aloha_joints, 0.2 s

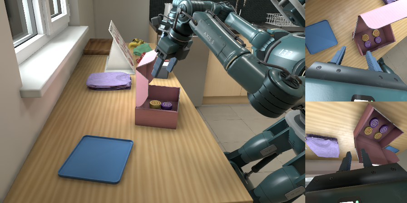R joints 123 40 -107 87 -69 72 9, 555 -160 240, 34 25 -91, -60 80 0, 30. L joints 97 41 -67 90 92 -93 12, 539 167 246, 32 -28 -90, -62 -78 2, 62. Torso joints 258. Base. Camera 521 907 488, 6 -90 -43, -100 -8 4
[1.698, 0.721, -1.167, 1.574, 1.601, -1.621, 0.210, 0.56, 2.148, 0.690, -1.860, 1.524, -1.209, 1.254, 0.160, 0.27, 0.258, 0.000, 0.000, 0.000]

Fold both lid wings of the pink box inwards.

[1.683, 0.664, -1.177, 1.459, 1.571, -1.595, 0.130, 0.56, 2.149, 0.690, -1.860, 1.525, -1.209, 1.255, 0.161, 0.27, 0.258, 0.000, 0.000, 0.000]
